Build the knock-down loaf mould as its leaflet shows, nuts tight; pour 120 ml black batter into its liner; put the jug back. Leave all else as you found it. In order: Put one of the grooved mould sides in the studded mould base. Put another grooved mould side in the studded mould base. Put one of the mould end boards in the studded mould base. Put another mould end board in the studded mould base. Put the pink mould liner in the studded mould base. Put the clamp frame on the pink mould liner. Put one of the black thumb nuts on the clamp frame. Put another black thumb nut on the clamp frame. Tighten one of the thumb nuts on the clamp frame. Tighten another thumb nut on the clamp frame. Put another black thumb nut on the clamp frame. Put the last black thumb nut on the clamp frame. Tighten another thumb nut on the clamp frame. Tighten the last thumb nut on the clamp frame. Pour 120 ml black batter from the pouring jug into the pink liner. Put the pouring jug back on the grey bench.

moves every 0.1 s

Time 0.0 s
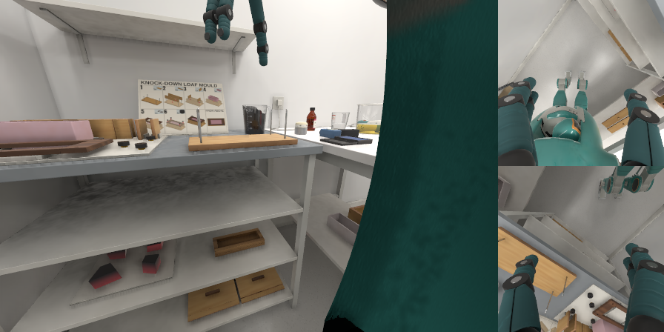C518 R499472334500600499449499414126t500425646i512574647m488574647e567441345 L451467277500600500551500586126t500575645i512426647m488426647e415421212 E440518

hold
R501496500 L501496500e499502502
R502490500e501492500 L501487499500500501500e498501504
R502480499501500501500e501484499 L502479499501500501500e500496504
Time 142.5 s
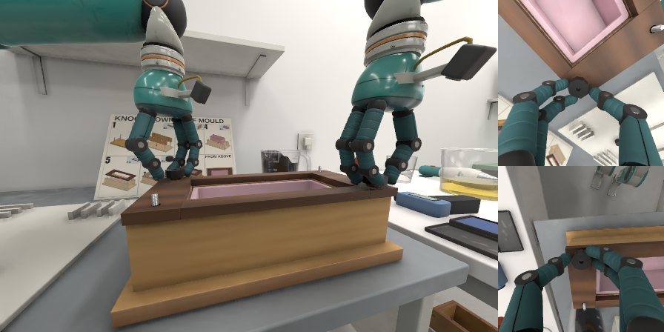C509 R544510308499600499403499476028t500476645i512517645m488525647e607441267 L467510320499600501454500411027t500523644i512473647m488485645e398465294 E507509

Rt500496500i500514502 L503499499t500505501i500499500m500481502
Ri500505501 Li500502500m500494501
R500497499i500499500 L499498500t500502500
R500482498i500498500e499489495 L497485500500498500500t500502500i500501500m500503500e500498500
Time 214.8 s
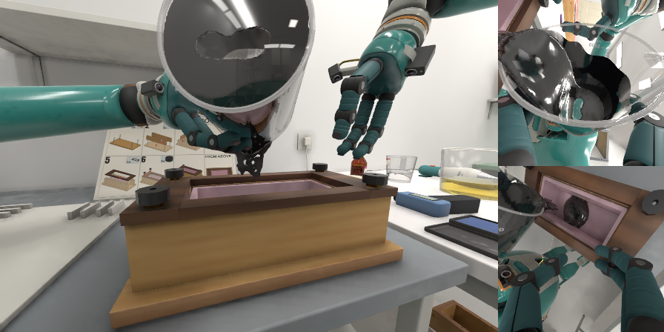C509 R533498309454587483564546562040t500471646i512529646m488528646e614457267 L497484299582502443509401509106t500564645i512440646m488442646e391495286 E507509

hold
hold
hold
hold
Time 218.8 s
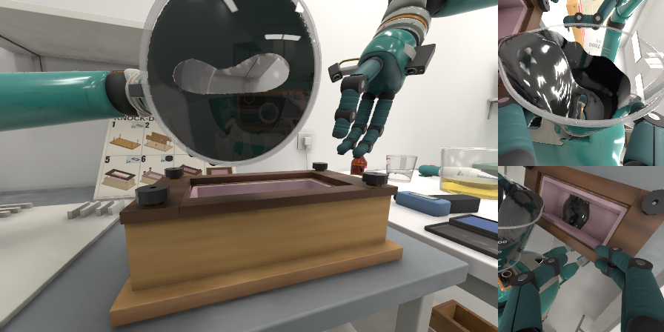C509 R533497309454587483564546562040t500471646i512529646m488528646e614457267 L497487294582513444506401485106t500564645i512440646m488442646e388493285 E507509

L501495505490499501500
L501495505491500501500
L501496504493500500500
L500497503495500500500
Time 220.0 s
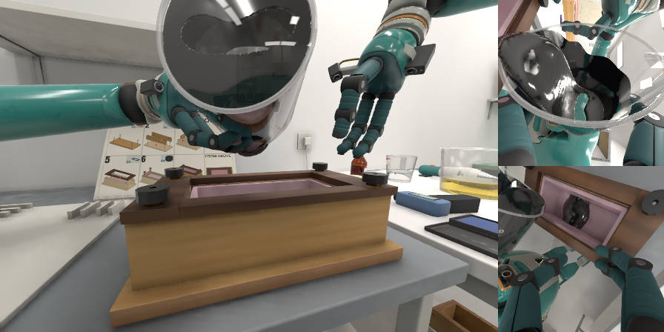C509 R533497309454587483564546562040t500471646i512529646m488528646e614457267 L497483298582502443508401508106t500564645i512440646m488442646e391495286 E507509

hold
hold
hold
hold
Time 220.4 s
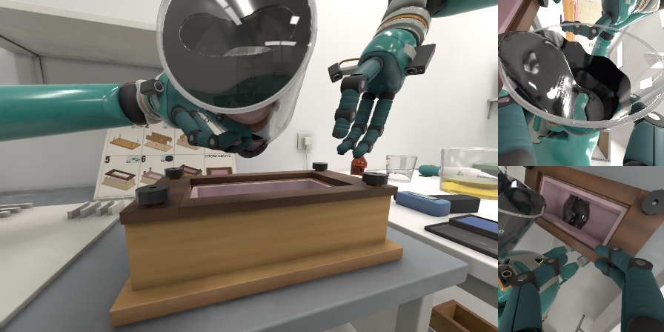C509 R533497309454587483564546562040t500471646i512529646m488528646e614457267 L497483298582502443508401508106t500564645i512440646m488442646e391495286 E507509

hold
hold
hold
hold
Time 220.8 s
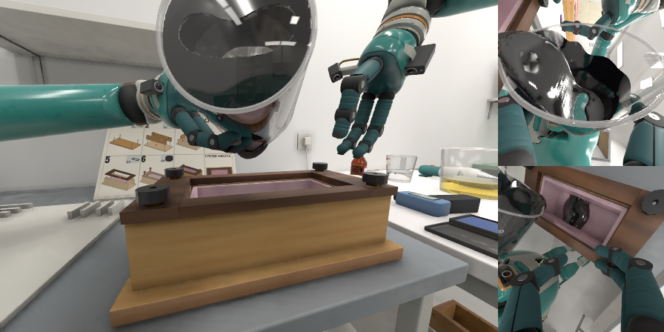C509 R533497309454587483564546562040t500471646i512529646m488528646e614457267 L497483298582502443508401508106t500564645i512440646m488442646e391495286 E507509

hold
hold
L500499501499500500500
hold
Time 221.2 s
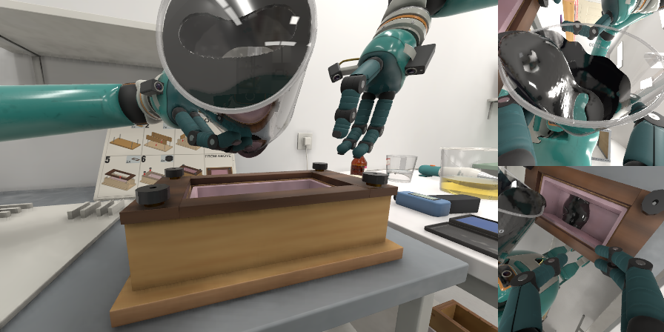C509 R533497309454587483564546562040t500471646i512529646m488528646e614457267 L497483298582502443508401508106t500564645i512440646m488442646e391495286 E507509

L500499501499500500500
L500499501498500500500
hold
hold
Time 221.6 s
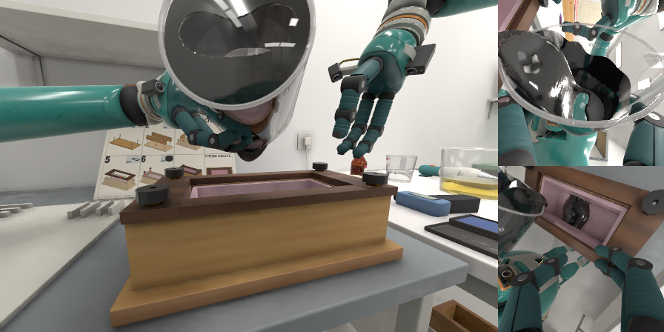C509 R533497309454587483564546562040t500471646i512529646m488528646e614457267 L497483299582501443508401510106t500564645i512440646m488442646e391495286 E507509

hold
hold
hold
hold
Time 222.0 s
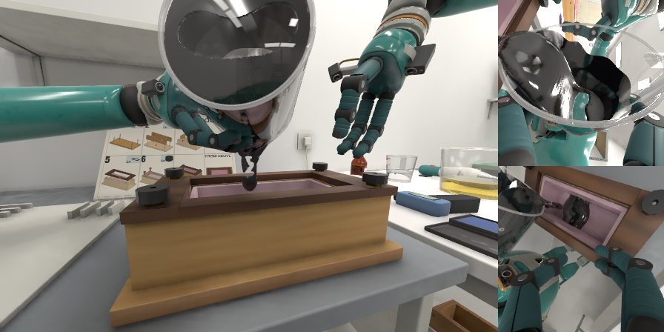C509 R533497309454587483564546562040t500471646i512529646m488528646e614457267 L497483299582501443508401510106t500564645i512440646m488442646e391495286 E507509

hold
hold
L499499500499500500500
L499498501
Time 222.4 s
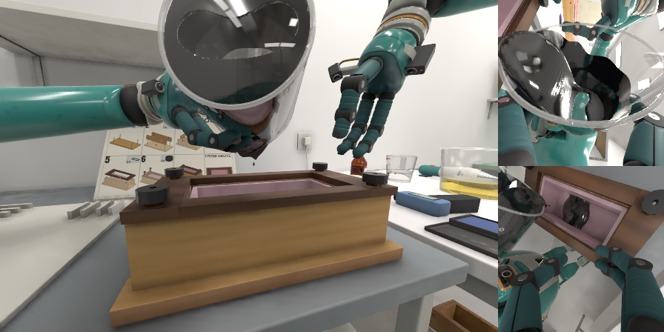C509 R533497309454587483564546562040t500471646i512529646m488528646e614457267 L497483299582501443508401510106t500564645i512440646m488442646e391495286 E507509

L500498501499500500500
hold
hold
hold
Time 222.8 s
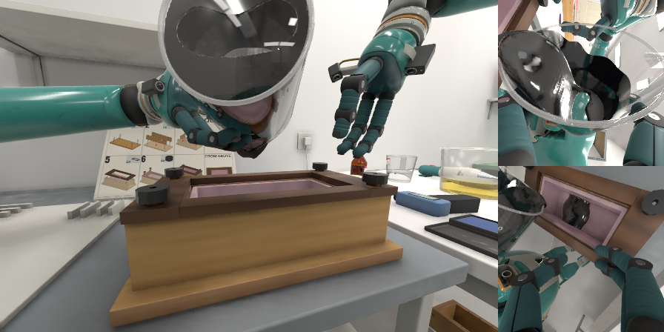C509 R533497309454587483564546562040t500471646i512529646m488528646e614457267 L497483299582501443508401511106t500564645i512440646m488442646e391495286 E507509

hold
hold
hold
hold
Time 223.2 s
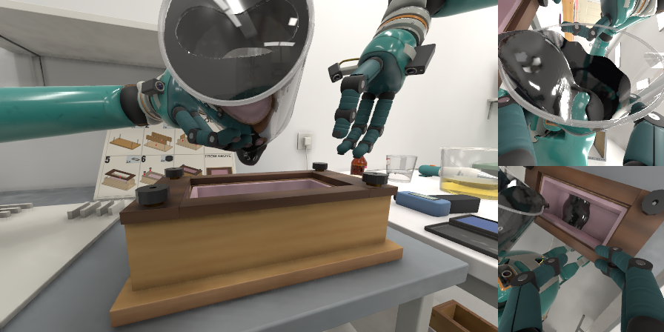C509 R533497309454587483564546562040t500471646i512529646m488528646e614457267 L497483299582501443508401511106t500564645i512440646m488442646e391495286 E507509

hold
hold
hold
hold
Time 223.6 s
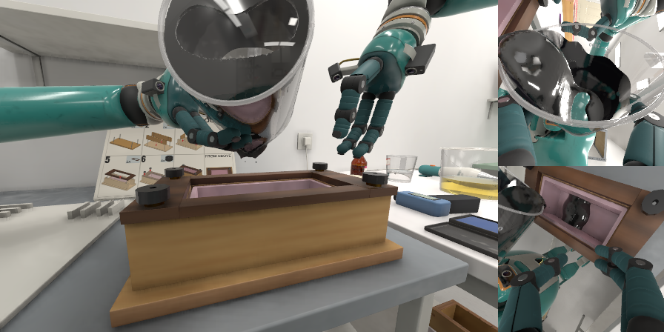C509 R533497309454587483564546562040t500471646i512529646m488528646e614457267 L497483299582501443508401511106t500564645i512440646m488442646e391495286 E507509

hold
hold
hold
hold
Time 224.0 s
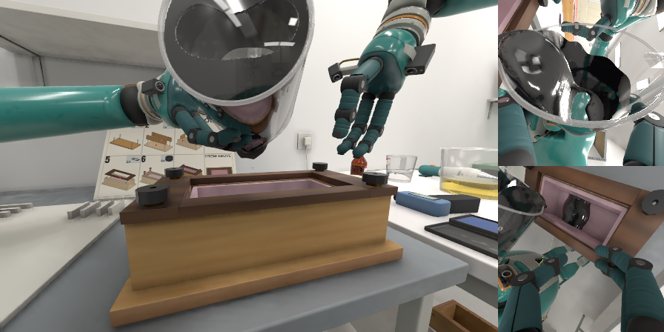C509 R533497309454587483564546562040t500471646i512529646m488528646e614457267 L497483299582501443508401511106t500564645i512440646m488442646e391495286 E507509

hold
hold
hold
hold
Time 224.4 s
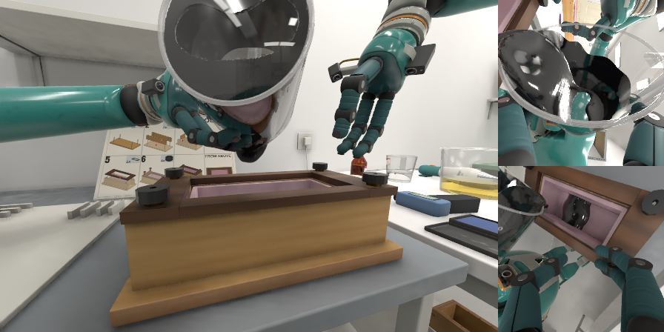C509 R533497309454587483564546562040t500471646i512529646m488528646e614457267 L497483299582501443508401511106t500564645i512440646m488442646e391495286 E507509

hold
L499505494509500499500
L499509488518500499500
L498510486522500498500
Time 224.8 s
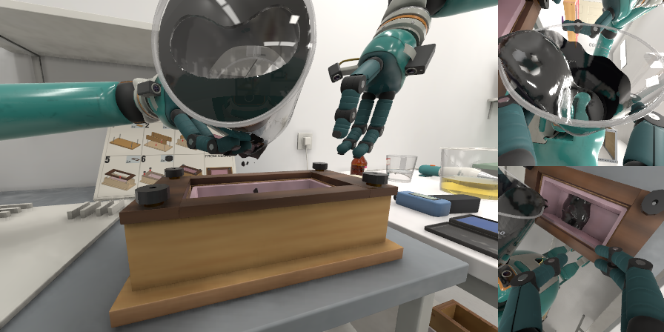C509 R533497309454587483564546562040t500471646i512529646m488528646e614457267 L497484297582505443508400502106t500564645i512440646m488442646e390495285 E507509

L498508487522500498500e490492494
L499506489522500498500e490490495
L499502490522500498500
L499498491521500498500
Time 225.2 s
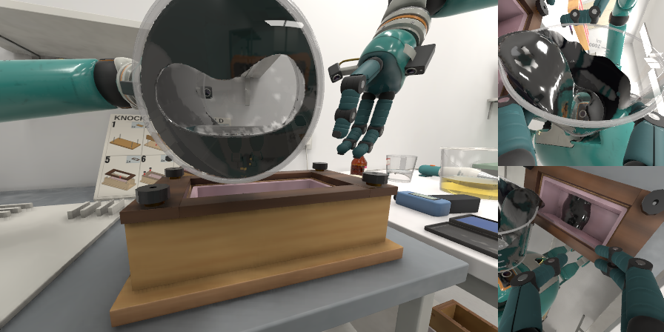C509 R533497309454587483564546562040t500471646i512529646m488528646e614457267 L496488292583521448505405469106t500564645i512440646m488442646e386491283 E507509

L499494492521501498500
L499492494522501498500
L499492495520500498500
L500494496513500499500
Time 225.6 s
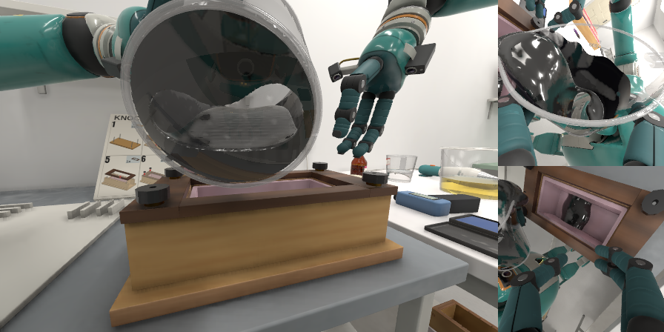C509 R533497309454587483564546562040t500471646i512529646m488528646e614457267 L496486289583534456502420441106t500564645i512440646m488442646e383486282 E507509

L500498498
hold
hold
hold
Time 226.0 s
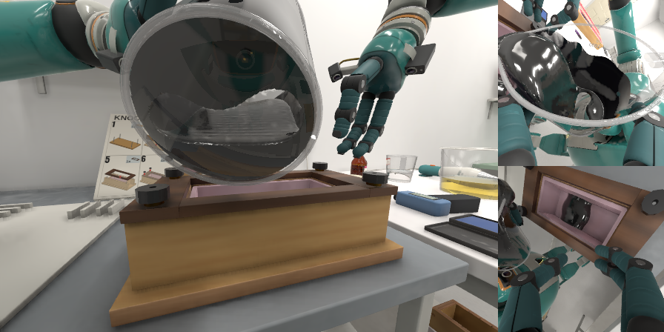C509 R533497309454587483564546562040t500471646i512529646m488528646e614457267 L496485289584537459501424435106t500564645i512440646m488442646e382486281 E507509

hold
hold
hold
hold
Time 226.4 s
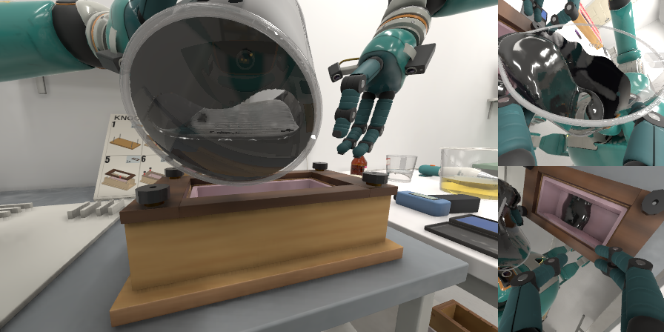C509 R533497309454587483564546562040t500471646i512529646m488528646e614457267 L496485289583537459501424435106t500564645i512440646m488442646e382486281 E507509

hold
hold
hold
hold
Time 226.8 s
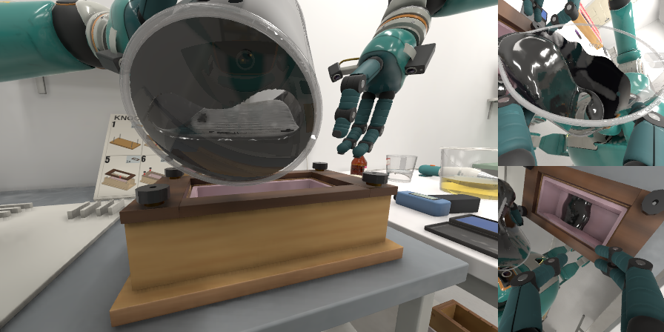C509 R533497309454587483564546562040t500471646i512529646m488528646e614457267 L496485289583537459501424435106t500564645i512440646m488442646e382486281 E507509

hold
hold
hold
hold
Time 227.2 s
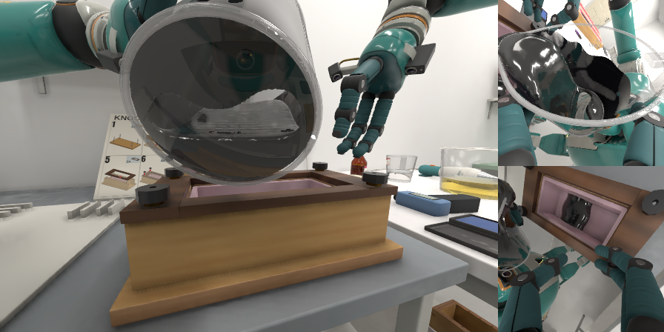C509 R533497309454587483564546562040t500471646i512529646m488528646e614457267 L496485289583537459501424435106t500564645i512440646m488442646e382486281 E507509

hold
hold
hold
hold
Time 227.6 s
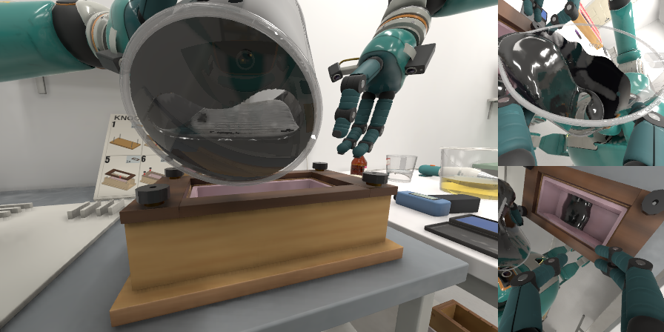C509 R533497309454587483564546562040t500471646i512529646m488528646e614457267 L496485289583537459501424435106t500564645i512440646m488442646e382486281 E507509

hold
hold
hold
hold
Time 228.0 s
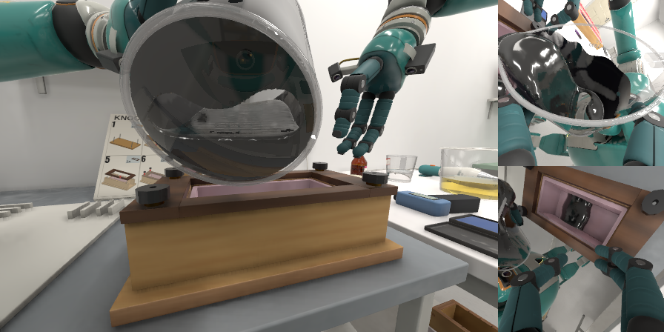C509 R533497309454587483564546562040t500471646i512529646m488528646e614457267 L496485289583537459501424435106t500564645i512440646m488442646e382486281 E507509

R512500502 L500498500508500499500
R524500505 L500497500515500498500
R529500506 L500496500518500498500
R527501506 L500497502518499498500e496489496
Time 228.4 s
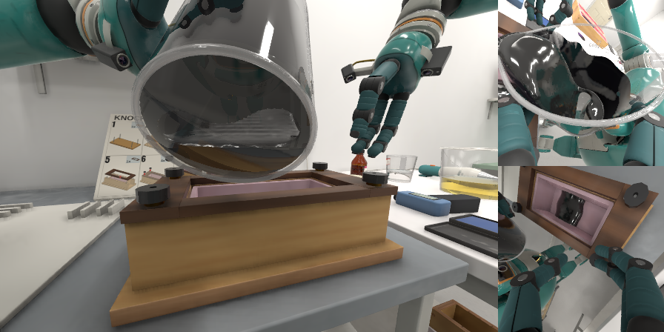C509 R541497310453587483564546562040t500471646i512529646m488528646e617457264 L496485289584541466500437423106t500564645i512440646m488442646e381484281 E507509

R516500504 L502498510517498499500
L505499520514495500500
L510501534511491501500
L513502546510488501500
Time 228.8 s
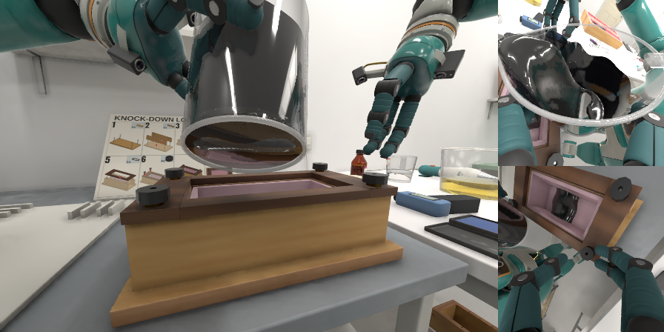C509 R545497311453587483564546562040t500471646i512529646m488528646e618458262 L499485298586547482506455411106t500564645i512440646m488442646e382481282 E507509

L514502550509488501500
L514502550509487502500e516492515
L515502550509487502500e517491515
L515502550509487502500e518493515
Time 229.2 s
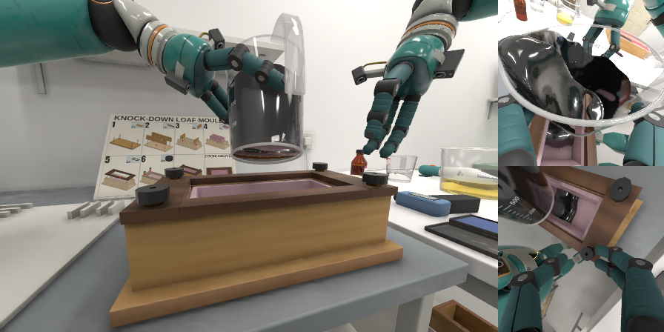C509 R545497311454587483564546562040t500471646i512529646m488528646e618457262 L504486317587550501521466409106t500564645i512440646m488443646e389478288 E507509

L514502551509486502500e519495515
L515503551509486502500e521496515
L515502550509487501500e523496515
L515501550509487501500
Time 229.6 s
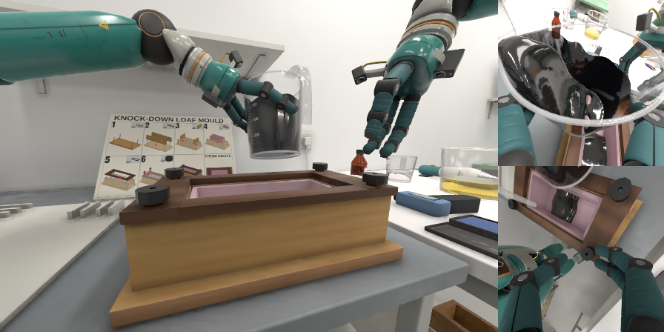C509 R545497311454587483564546562040t500471646i512529646m488528646e618457262 L511488339583551524539478411106t500564645i512440646m488443646e398477295 E507509

L514503550509486502500
L515502551509486502500
L515503550509487502500
L515504548509487502500
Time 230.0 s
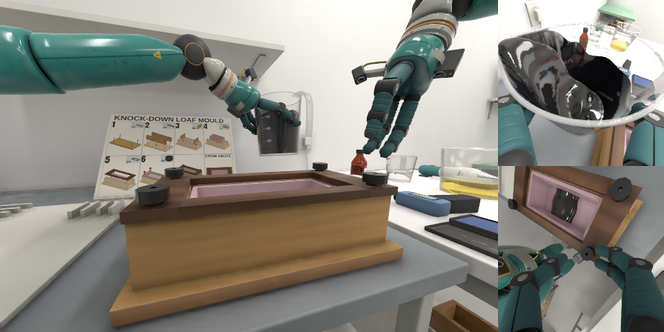C509 R545497311454587483564546562040t500471646i512529646m488528646e618457262 L518489364574548548558491419106t500564645i512440646m488443646e411477301 E507509

L513509540508488501500
L510517532507490501500
L506527521505494501500
L503535512
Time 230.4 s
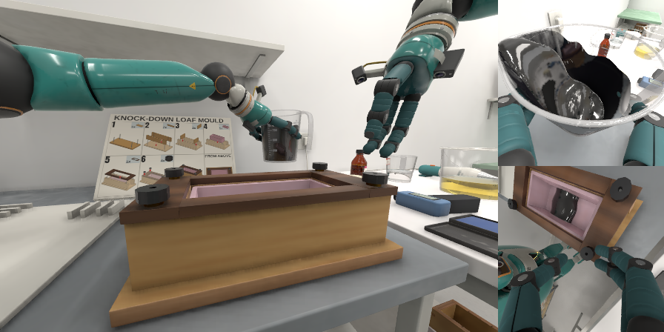C509 R545497311454587483564546562040t500471646i512529646m488528646e618457262 L523494378566544561568499427106t500564645i512440646m488443646e421481304 E507509

L500541505
L499543501
L500541499
L500537499
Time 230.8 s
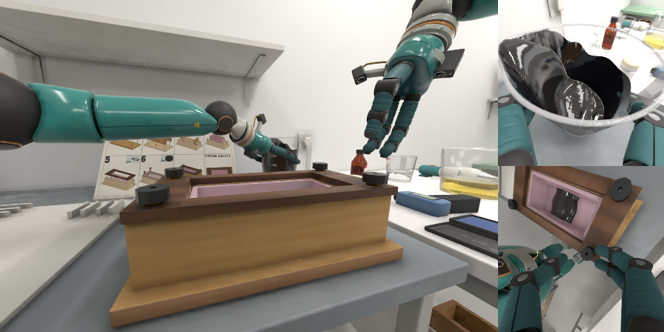C509 R545497311454587483564546562040t500471646i512529646m488528646e618457262 L523512380565544562569500428106t500564645i512440646m488443646e423492302 E507509

L500525499
L500515499
L500505499
hold
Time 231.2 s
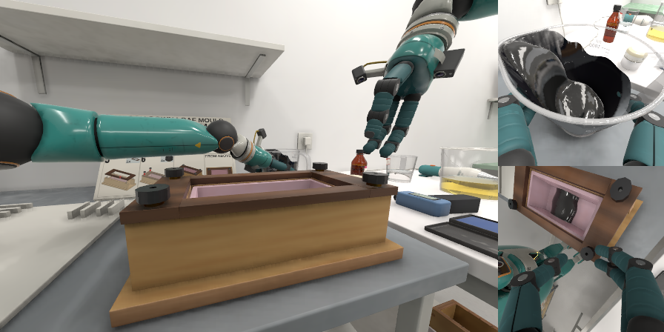C509 R545497311454587483564546562040t500471646i512529646m488528646e618457262 L523522380565543562569500428106t500564645i512440646m488443646e423496301 E507509

hold
hold
L500500500
hold
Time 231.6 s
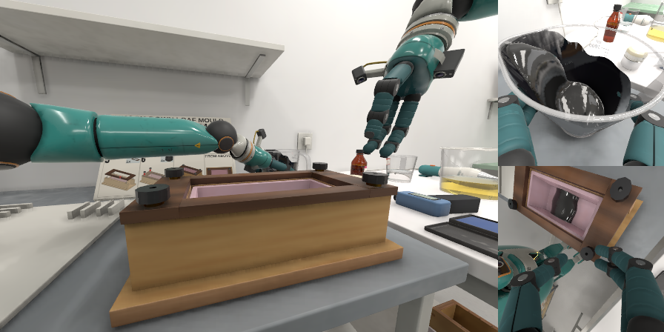C509 R545497311453587483564546562040t500471646i512529646m488528646e618458262 L523522380565544562569500428106t500564645i512440646m488443646e423496301 E507509

hold
hold
hold
hold
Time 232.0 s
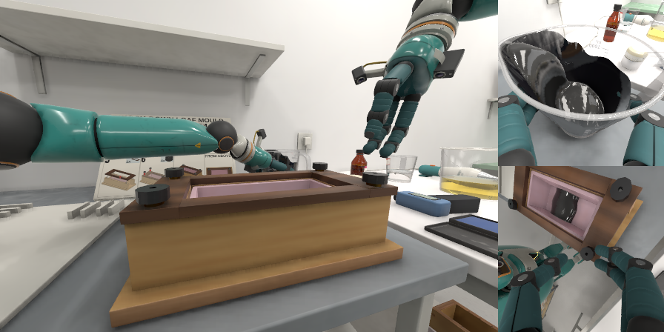C509 R545497311453587483564546562040t500471646i512529646m488528646e618458262 L523522380565544562569500428106t500564645i512440646m488443646e423496301 E507509

hold
hold
hold
hold
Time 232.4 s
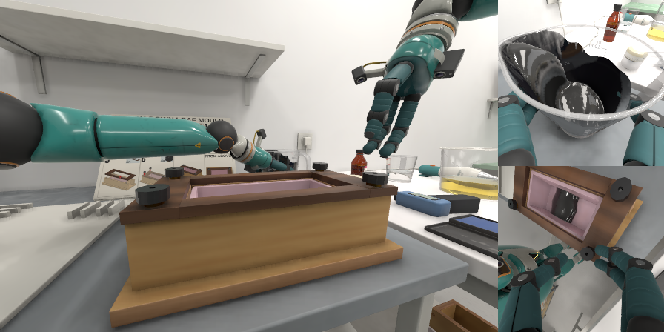C509 R545497311453587483564546562040t500471646i512529646m488528646e618458262 L523522380565544562569500428106t500564645i512440646m488443646e423496301 E507509

hold
hold
hold
hold
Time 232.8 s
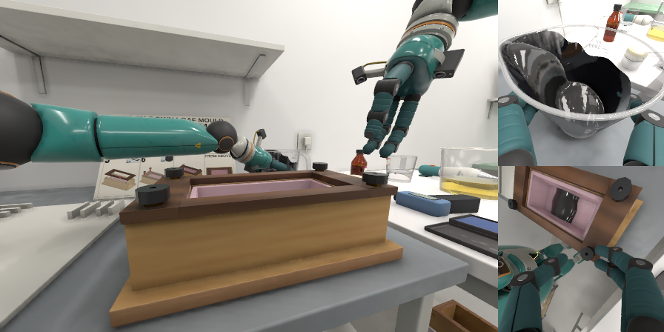C509 R545497311453587483564546562040t500471646i512529646m488528646e618458262 L523522380565544562569500428106t500564645i512440646m488443646e423496301 E507509

hold
hold
hold
hold
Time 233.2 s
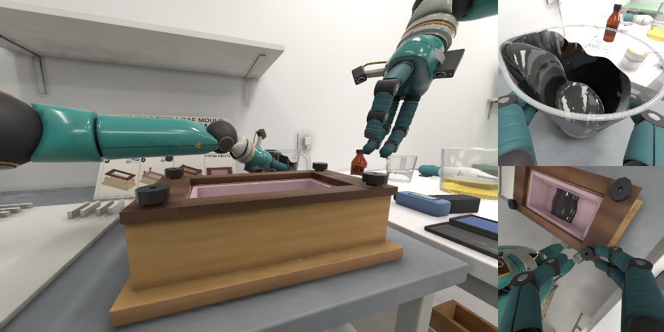C509 R545497311453587483564546562040t500471646i512529646m488528646e618458262 L523522380565544562569500428106t500564645i512440646m488443646e423496301 E507509

hold
hold
hold
hold
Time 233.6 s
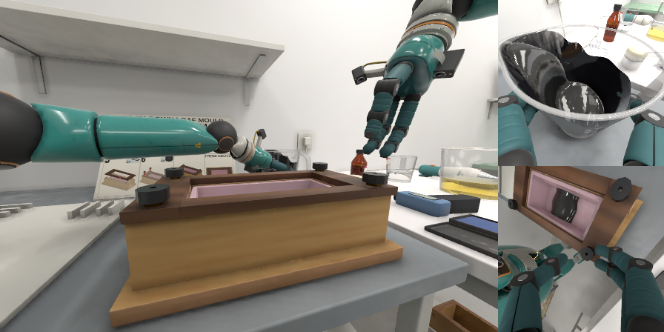C509 R545497311453587483564546562040t500471646i512529646m488528646e618458262 L523522380565544562569500428106t500564645i512440646m488443646e423496301 E507509

hold
L500500500t500482502i500516502
Lt500488503i500510503m500508502
Lt500500503i500499503m500495503
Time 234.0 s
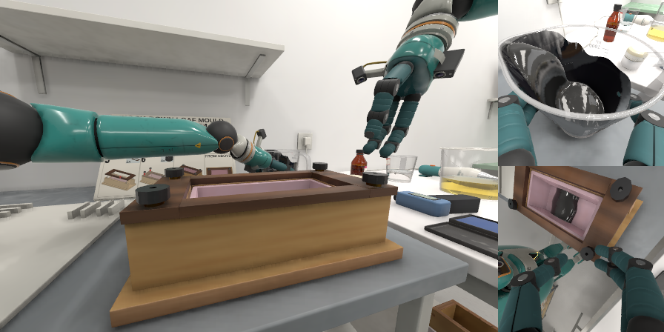C509 R545497311453587483564546562040t500471646i512529646m488528646e618458262 L523522380565544562569500428106t500565645i512440646m488443646e423496301 E507509

Lt500509501i500487501m500489502
Lt500508500m500484499
Lt500509498i500489498
Lt500504499i500496499
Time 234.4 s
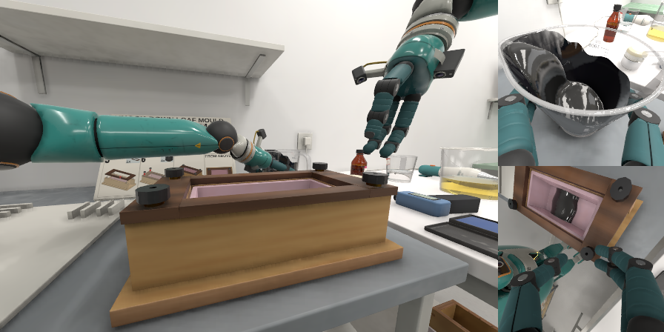C509 R545497311453587483564546562040t500471646i512529646m488528646e618458262 L523522380565544562569500428126t500573646i512427647m488428647e423496301 E507509

hold
R502500499t500496500i500503500m500504500 L499499499
R512498493t500490500i500510500m500510500 L492495492
R524495486 L484489485
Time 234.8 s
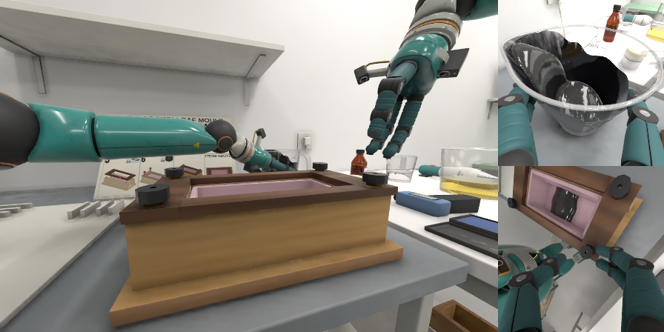C509 R547497310454587483564546562047t500467646i512532646m488532646e619457261 L522522379565544562569500428126t500576646i512425647m488426647e421496300 E507509

R531493481 L480486480
R532494480 L479485479
R532495481e515493472 L479484479
R531494482t500499500e513491472 L480481480
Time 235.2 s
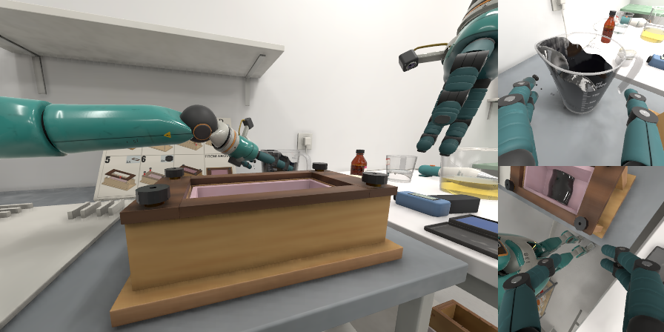C509 R560495302453587484564546562059t500462645i512538646m488538646e627455248 L513515370565543562569500428126t500576646i512425647m488426647e409495297 E507509

R532494481 L480477480
R530495482499500500500 L480475480
R519496488 L481473481e476480492
R507498496 L483476483e479480492
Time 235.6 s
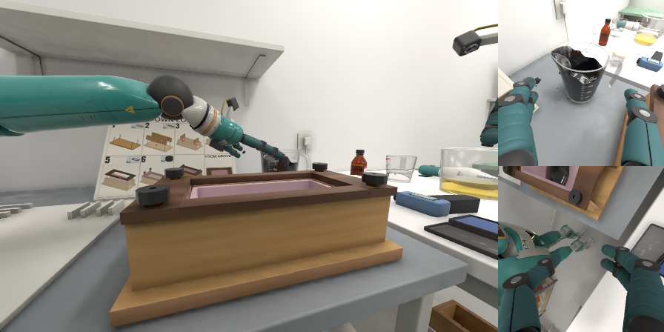C509 R571493296453587484564546562060t500461645i512538646m488538646e631453238 L505506363565543563569500428126t500576646i512425647m488426647e398489293 E507509

R501500500 L488484489
L494491495
hold
hold
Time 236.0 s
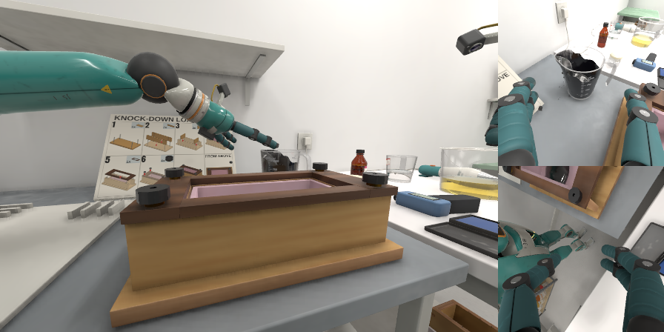C509 R572492295453587483564546562060t500461645i512538646m488538646e631453238 L500500358565543562569500428126t500576646i512425647m488426647e394485291 E507509

L500500500
hold
hold
hold
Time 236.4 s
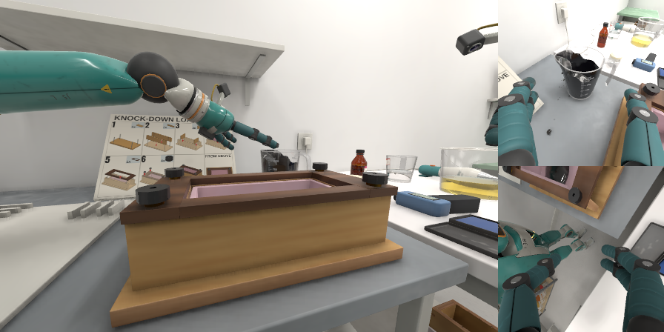C509 R572492295453587483564546562060t500461645i512538646m488538646e631453238 L500500358565543562569500428126t500576646i512425647m488426647e394485291 E507509

hold
hold
hold
hold
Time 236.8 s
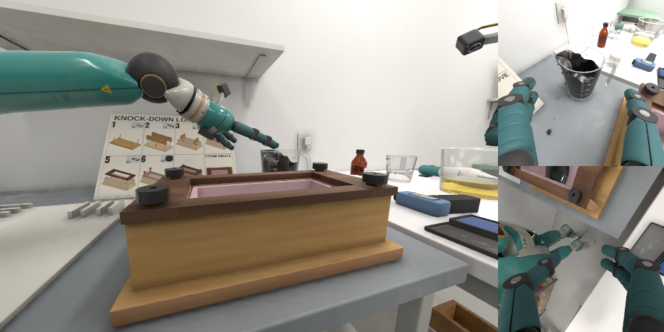C509 R572492295453587483564546562060t500461645i512538646m488538646e631453238 L500500358565543562569500428126t500576646i512425647m488426647e394485291 E507509

hold
hold
hold
hold
